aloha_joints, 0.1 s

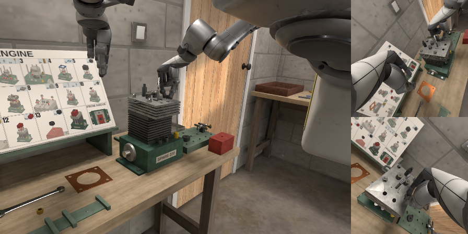R joints 97 52 -102 126 49 -66 103, 610 -68 255, 0 -1 -100, 100 9 0, 2, tips 16 38 134, 17 63 135, 7 47 73, -10 44 64. L joints 88 79 -79 129 77 -52 43, 595 193 351, 0 0 -100, -82 58 0, 11, tips 15 -31 134, 17 -70 136, 6 -47 80, -11 -43 71. Torso joints 691. Base. Camera 43 512 422, 64 -71 -29, -73 -68 6
[1.540, 1.372, -1.387, 2.251, 1.346, -0.906, 0.745, 0.10, 0.015, -0.031, 0.134, 0.017, -0.070, 0.136, 0.006, -0.047, 0.080, -0.011, -0.043, 0.071, 1.700, 0.909, -1.781, 2.198, 0.862, -1.160, 1.799, 0.01, 0.016, 0.038, 0.134, 0.017, 0.063, 0.135, 0.007, 0.047, 0.073, -0.010, 0.044, 0.064, 0.691, 0.000, 0.000, 0.000]

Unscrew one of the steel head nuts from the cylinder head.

[1.540, 1.372, -1.387, 2.251, 1.345, -0.906, 0.746, 0.10, 0.016, -0.031, 0.135, 0.017, -0.069, 0.136, 0.006, -0.047, 0.080, -0.011, -0.043, 0.071, 1.692, 1.009, -1.819, 2.171, 0.863, -0.783, 1.341, 0.00, 0.017, 0.047, 0.131, 0.019, 0.054, 0.132, 0.007, 0.047, 0.070, -0.010, 0.045, 0.062, 0.692, 0.000, 0.000, 0.000]
